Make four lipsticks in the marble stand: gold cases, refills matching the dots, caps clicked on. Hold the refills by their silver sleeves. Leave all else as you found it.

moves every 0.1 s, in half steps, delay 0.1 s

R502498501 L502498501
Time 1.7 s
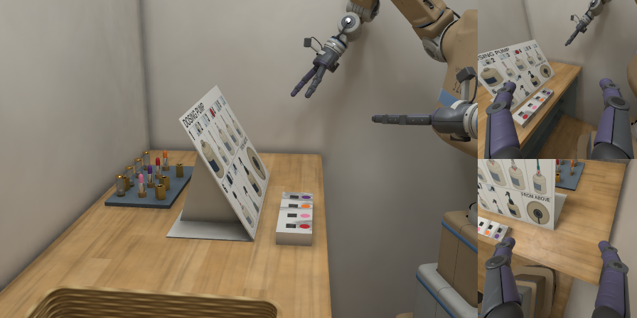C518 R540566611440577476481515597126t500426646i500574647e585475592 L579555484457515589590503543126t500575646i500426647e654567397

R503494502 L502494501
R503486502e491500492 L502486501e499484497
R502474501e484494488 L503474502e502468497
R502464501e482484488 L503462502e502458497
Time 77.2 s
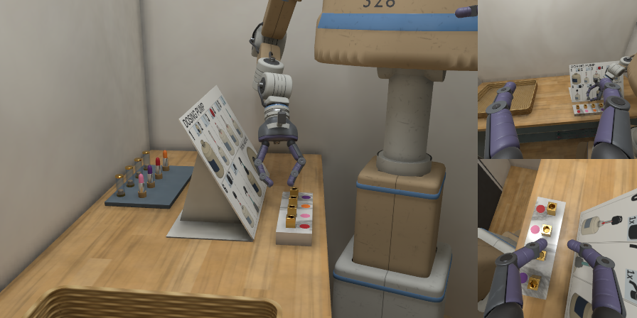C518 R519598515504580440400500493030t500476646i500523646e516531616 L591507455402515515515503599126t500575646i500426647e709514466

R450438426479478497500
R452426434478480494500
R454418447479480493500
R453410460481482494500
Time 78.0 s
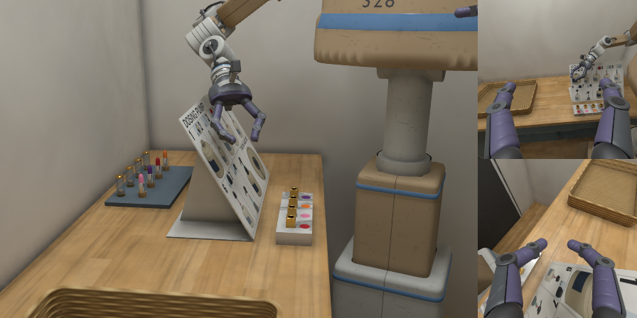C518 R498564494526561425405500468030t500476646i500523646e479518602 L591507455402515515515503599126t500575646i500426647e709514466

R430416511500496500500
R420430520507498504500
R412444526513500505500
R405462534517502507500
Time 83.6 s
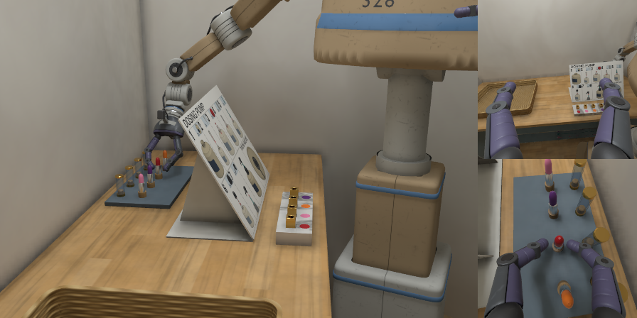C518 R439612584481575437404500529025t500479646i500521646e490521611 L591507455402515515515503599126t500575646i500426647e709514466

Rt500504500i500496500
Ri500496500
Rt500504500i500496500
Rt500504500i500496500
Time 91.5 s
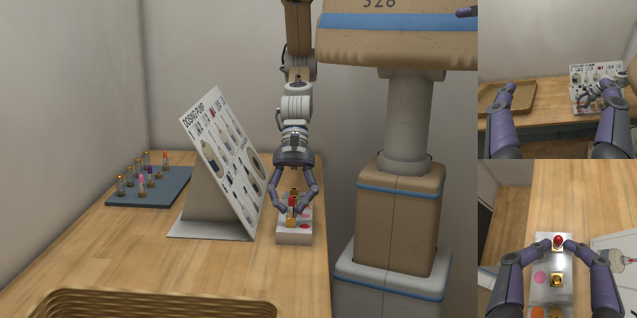C518 R525606495492576435401500512018t500483645i500518646e538545599 L592507455402515515515503599126t500575646i500426647e709514466

R495442502493498501500t500498501
R488422498486494501500e467488527
R476416494477488503500e432484531
R464416491470484504500e406478532
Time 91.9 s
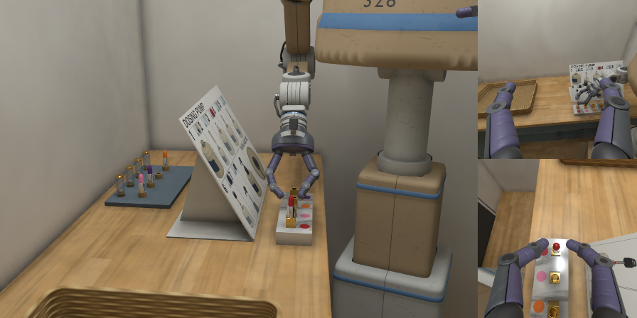C518 R524595494493572431401500511026t500478646i500521647e535543602 L592507454402515515515503599126t500575646i500426647e709514466

R452414487468482500500e387472526
R445412483469480499500
R437412481473482499500
R430414482479484497500
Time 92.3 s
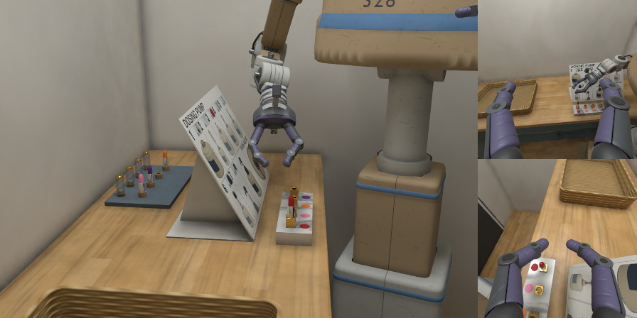C518 R515576491501556417400500498026t500478646i500521647e513538607 L591507455402515515515503599126t500575646i500426647e709514466

R422418484485486498500
R417424485491490500500
R411430491496494500500
R407434498500496500500
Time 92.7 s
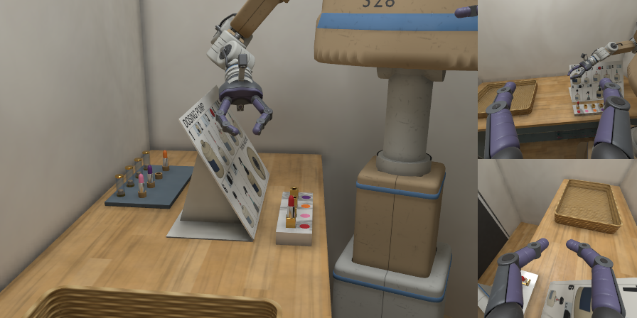C518 R499559487510546412401500488026t500478646i500521647e488525605 L591507455402515515515503599126t500575646i500426647e709514466

R404442508504498500500
R402450519507500499500
R402462532509504500500
R400474543511508501500
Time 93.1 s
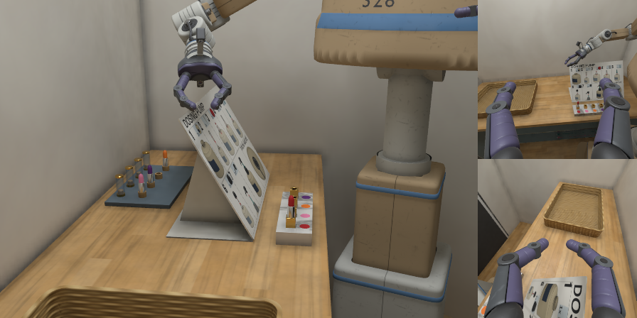C518 R478547488513549414401501486026t500478646i500521647e475508604 L591507455402515515515503599126t500575646i500426647e709514466

R404490552512510502500
R407506560514512503500
R416524565514514503500
R422540569514516503500e517514514
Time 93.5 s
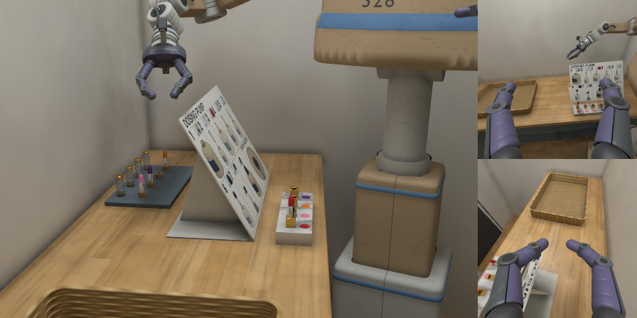C518 R458545498507556417400501492026t500478646i500521647e475503607 L591507455402515515515503599126t500575646i500426647e709514466

R436554570513518501500
R447566571513518501500
R457574572513518501500
R466576573512518500500
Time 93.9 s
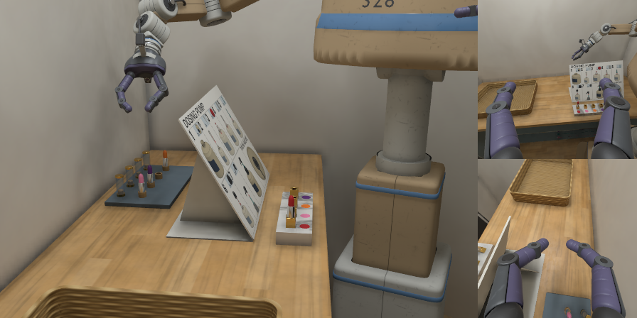C518 R443556513498564423400501503026t500478646i500521647e478506610 L591507455402515515515503599126t500575646i500426647e709514466

R472578574513518501500
R481578574513518501500
R488576576514516499500
R491576577515516497500
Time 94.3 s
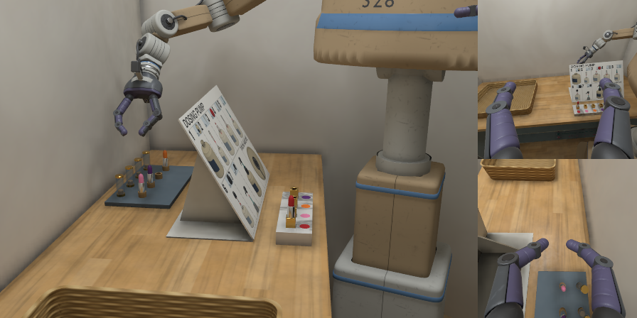C518 R436573528489570430401500516026t500478646i500521647e483509613 L591507455402515515515503599126t500575646i500426647e709514466

R494574572513514498500e514508508
R498570565513512498500
R499564550510508499500
R500554532507506499500
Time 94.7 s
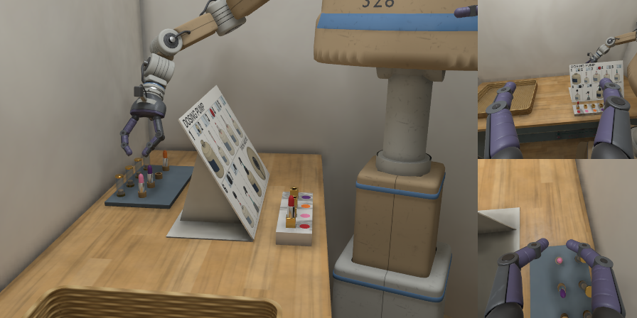C518 R434590544484577438403501526026t500478646i500521647e487512615 L591507455402515515515503599126t500575646i500426647e709514466

R501538519
R502522508
R503510502
hold
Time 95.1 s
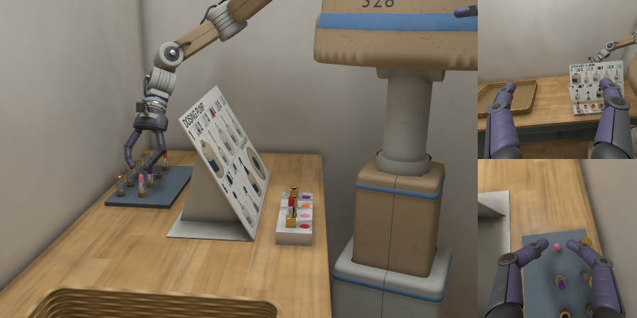C518 R434600549483579441404500528026t500478646i500521647e487515613 L591507455402515515515503599126t500575646i500426647e709514466

hold
hold
R503504502
R503514502
R503528502
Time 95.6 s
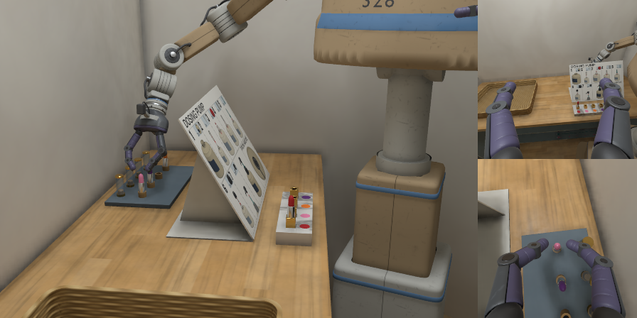C518 R434601549483579441404500528026t500478646i500521647e487516613 L591507455402515515515503599126t500575646i500426647e709514466

R502534501
R502534501
R502530501
R503520504
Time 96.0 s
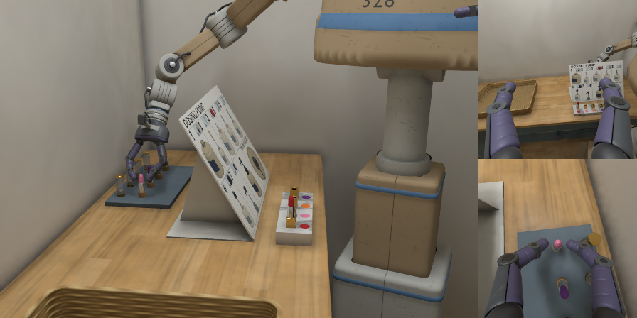C518 R434608549483579441404500528026t500478646i500521647e487520609 L591507455402515515515503599126t500575646i500426647e709514466

R503510504
R503504502
hold
hold
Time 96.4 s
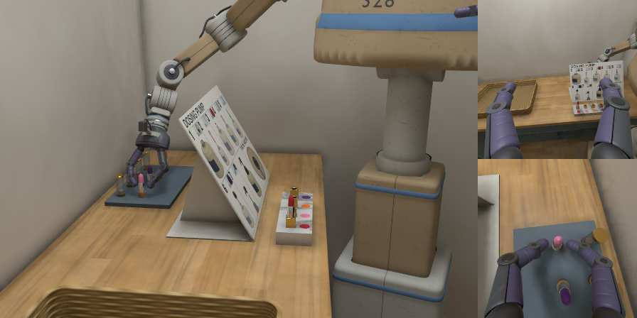C518 R434612549483579441404500528026t500478646i500521647e487522607 L591507455402515515515503599126t500575646i500426647e709514466

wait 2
R500498500t500505500i500495500
R500502500
Rt500505500i500495500
Rt500505500i500495500
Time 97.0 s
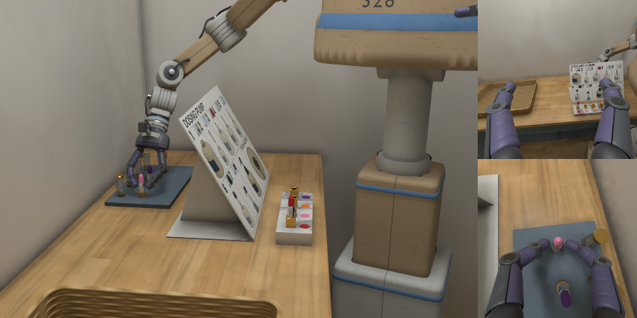C518 R434612549483579441404500528020t500482646i500519647e487522607 L591507455402515515515503599126t500575646i500426647e709514466

Rt500505500i500495500
Rt500505500i500495500
Rt500503499i500494498
R502496501t500512494i500481491
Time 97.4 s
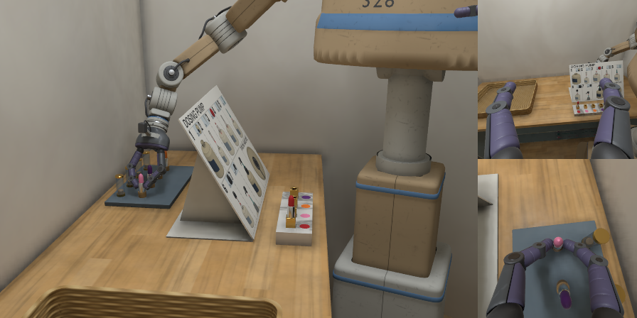C518 R434612549483579441404500528013t500486646i500515647e487522607 L591507455402515515515503599126t500575646i500426647e709514466

R502486501t500520489i500469482
R502474501t500522488i500467481
R503464499t500522489i500467481
R504454497500498500500
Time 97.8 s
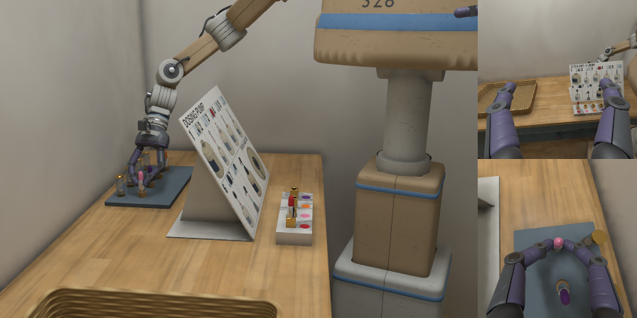C518 R434610548483579441404500528009t500488645i500513646e487521608 L591507455402515515515503599126t500575646i500426647e709514466

R507434483495494502500
R509418468492492502500
R513408452487488502500e495464520
R516408443485486503500
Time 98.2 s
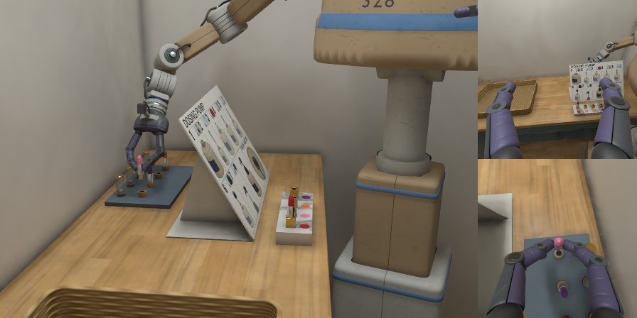C518 R435597545484577438403500525009t500488645i500513646e487515613 L591507455402515515515503599126t500575646i500426647e709514466

R521410438485484503500
R521410438485482503500
R523406438486482501500
R525406438486482501500
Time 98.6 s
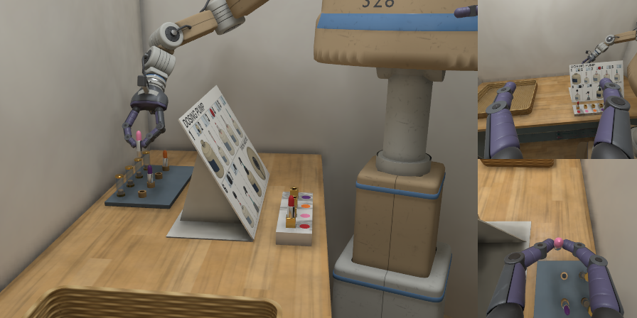C518 R438578532490570429401500514009t500488645i500513646e486510615 L591507455402515515515503599126t500575646i500426647e709514466

R529408440487482499500e486500488
R532410442488482500500
R539410442488482500500
R545414440488482500500
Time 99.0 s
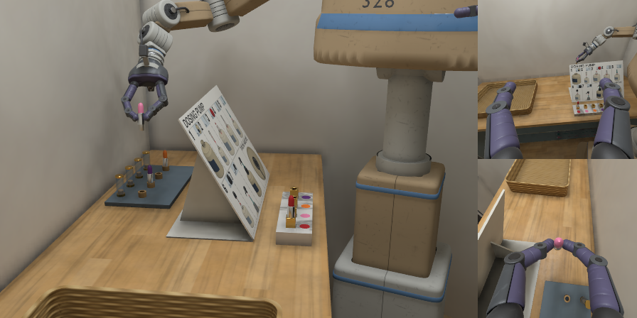C518 R444559519499564423400500502009t500488645i500513646e482509613 L591507455402515515515503599126t500575646i500426647e709514466

R554426441489482499500
R566434436489480499500
R579454437489482499500
R586474440489484499500e485496482
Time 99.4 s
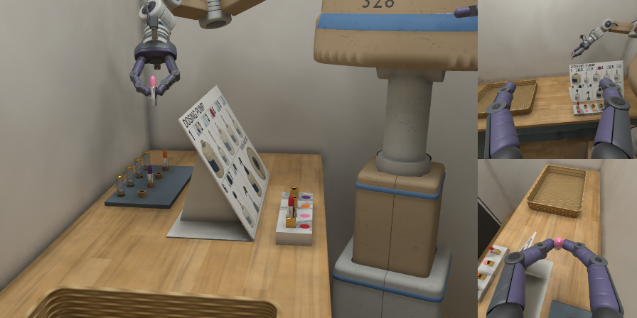C518 R455543505509558419401500489009t500488645i500513646e477507609 L591507455402515515515503599126t500575646i500426647e709514466

R596498448490486497500e492504486
R600518457492488498500
R597540470492494498500
R593558481
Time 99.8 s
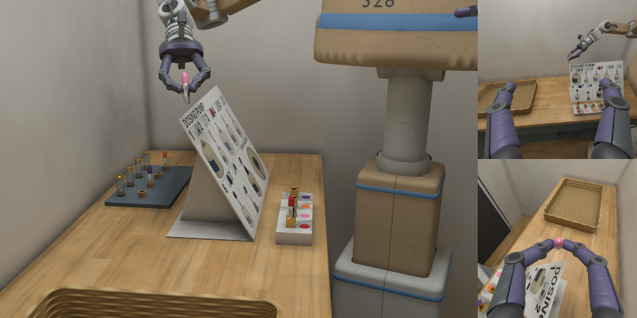C518 R475542494518553417402500479009t500488645i500513646e475508605 L591507455402515515515503599126t500575646i500426647e709514466

R589572497498504499500
R581580511500508500500
R575584521502510501500
R574586528506512501500e587556526
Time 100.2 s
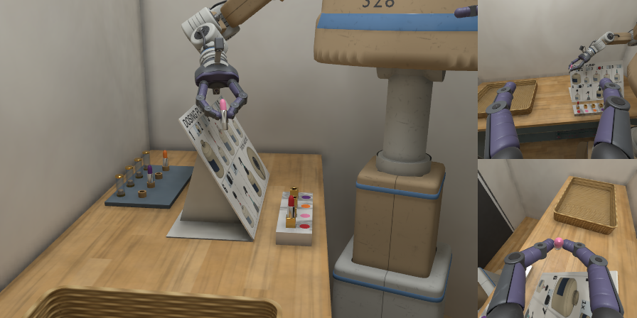C518 R492556492517551416402500481009t500488645i500513646e484520606 L591507455402515515515503599126t500575646i500426647e709514466

R569582532512512502500e584542522
R569584536518514501500e594540520
R570578539522514501500
R573576541527514501500
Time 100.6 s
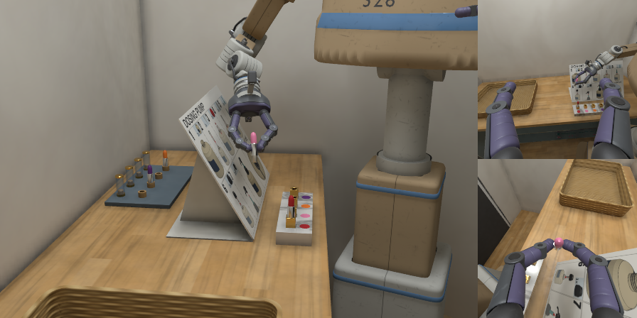C518 R507575498508558419401500490009t500488645i500513646e503530611 L591507455402515515515503599126t500575646i500426647e709514466

R568570538529512502500
R563566535529510502500
R551558528525508500500
R537550521519506499500
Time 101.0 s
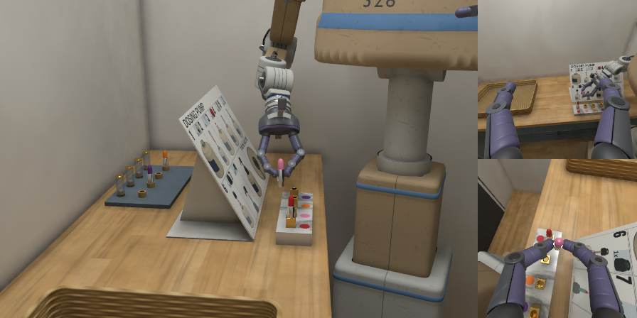C518 R521591506501572431400500499009t500488645i500513646e527536612 L592507455402515515515503599126t500575646i500426647e709514466

R520536513512502500500
R508524507
R501510503502500501500
hold
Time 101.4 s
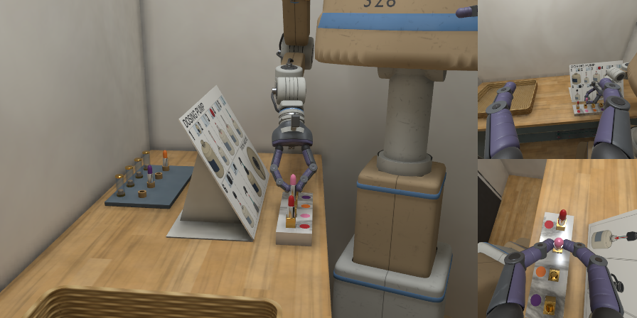C518 R527600509499579438400500501009t500488645i500513646e536537610 L592507455402515515515503599126t500575646i500426647e709514466

hold
hold
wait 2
R495500504
hold
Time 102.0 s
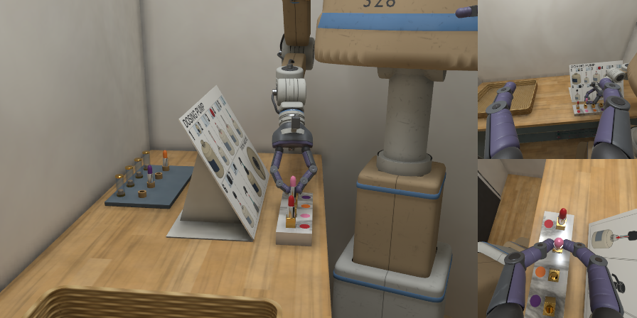C518 R527600509499579439400500501009t500488645i500513646e537538610 L592507455402515515515503599126t500575646i500426647e709514466

hold
hold
R499500502
R499502502
R497506501
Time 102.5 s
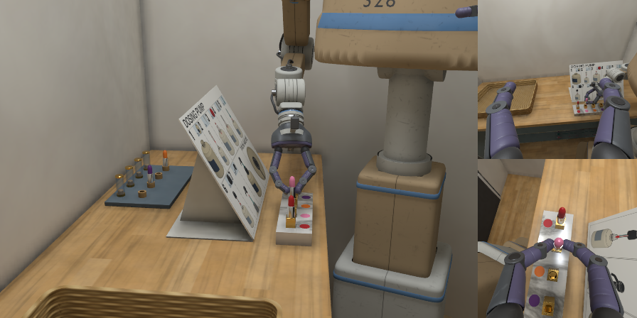C518 R526600509499579439400500501009t500488645i500513646e536538610 L592507455402515515515503599126t500575646i500426647e709514466

R499508502
R499510502
R499512502
R499512502
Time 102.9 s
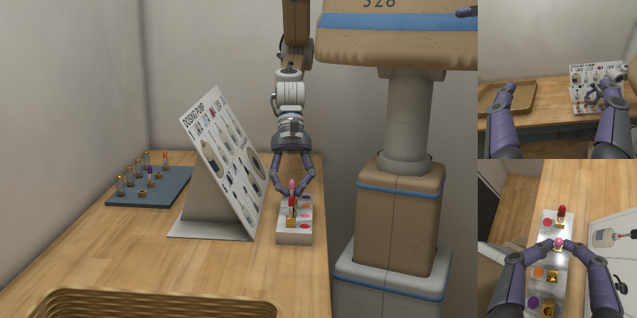C518 R526602509499579439400500502009t500488645i500513646e536538609 L592507455402515515515503599126t500575646i500426647e709514466

R500510504
R500508504
hold
hold
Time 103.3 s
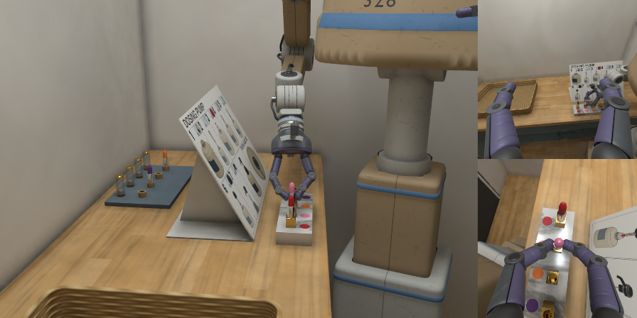C518 R526604509499579438400500501009t500488645i500513646e536538609 L592507455402515515515503599126t500575646i500426647e709514466

hold
R498510503t500526486i500461475
R498516503t500527484i500459473
R498522503
R498522503
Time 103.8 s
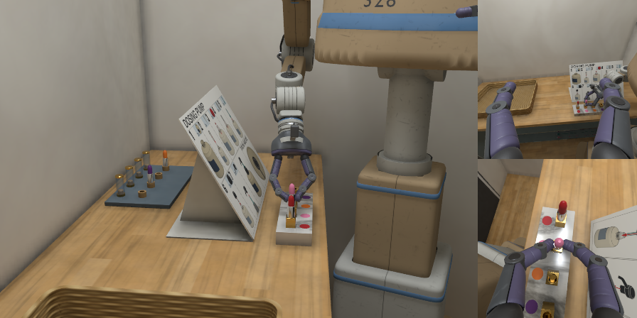C518 R526605509499579438400500501008t500488645i500513646e536538609 L592507455402515515515503599126t500575646i500426647e709514466

hold
hold
R497514505
hold
R497512505t500521489i500468482
